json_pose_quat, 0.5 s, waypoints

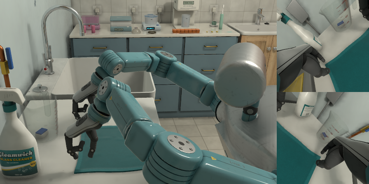R 662 -255 53, -4 -1 -100, 100 4 -4, 15, tips 15 26 124, 15 68 125, 6 44 74. L 650 -38 52, -5 0 -100, -100 -4 5, 15, tips 15 -26 124, 15 -68 126, 6 -44 74. Camera 537 678 567, -6 -91 -41, -100 6 0
{"right": {"position": [0.662, -0.255, 0.053], "rotation": [0.012, -0.693, -0.720, 0.016], "gripper": 0.015, "thumb": [0.015, 0.026, 0.124], "index": [0.015, 0.068, 0.125], "middle": [0.006, 0.044, 0.074]}, "left": {"position": [0.650, -0.038, 0.052], "rotation": [0.015, 0.723, -0.691, -0.018], "gripper": 0.015, "thumb": [0.015, -0.026, 0.124], "index": [0.015, -0.068, 0.126], "middle": [0.006, -0.044, 0.074]}}

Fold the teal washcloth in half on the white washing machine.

{"right": {"position": [0.659, -0.254, 0.017], "rotation": [0.013, -0.696, -0.718, 0.018], "middle": [0.007, 0.044, 0.075]}, "left": {"position": [0.651, -0.038, 0.019], "rotation": [0.015, 0.720, -0.694, -0.010]}}
